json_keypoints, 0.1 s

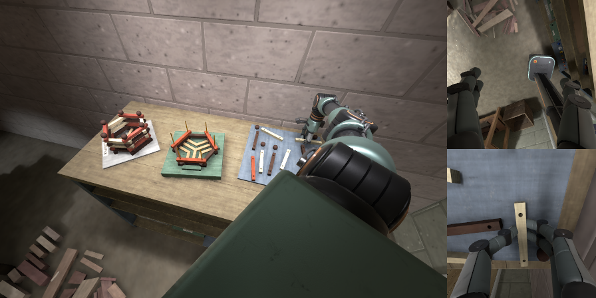R 247 -799 891, 0 0 -100, 55 -84 0, 9, tips 0 -13 144, 12 13 146, -12 14 146. L 380 351 1323, 0 0 -100, 0 -100 0, 126, tips 0 75 145, 12 -74 147, -12 -74 147. Base. Head -45 50. Camera 107 -56 1564, 45 -45 -77, -71 -71 0
{"right": {"points": [247.0, -798.5, 1011.2, 238.6, -786.4, 891.2, 254.6, -810.8, 891.2], "thumb": [0.0, -13.0, 144.2], "index": [11.5, 13.1, 145.9], "middle": [-11.5, 13.5, 146.1]}, "left": {"points": [379.8, 351.2, 1442.6, 379.5, 278.2, 1322.6, 379.5, 424.3, 1322.6], "thumb": [0.0, 75.1, 145.4], "index": [11.5, -74.1, 146.5], "middle": [-11.5, -74.1, 146.5]}, "base": [0.0, 0.0, 0.000], "head": [-0.784, 0.874]}

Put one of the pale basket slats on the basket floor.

{"right": {"points": [247.9, -798.4, 1025.8, 242.1, -790.2, 905.9, 253.0, -807.0, 905.8], "thumb": [0.0, 10.0, 132.2], "index": [11.5, -5.2, 137.2], "middle": [-11.5, -5.2, 137.4]}, "left": {"points": [379.7, 351.4, 1442.6, 379.3, 278.3, 1322.7, 379.3, 424.4, 1322.6]}, "base": [-0.1, 0.0, 0.000], "head": [-0.782, 0.873]}
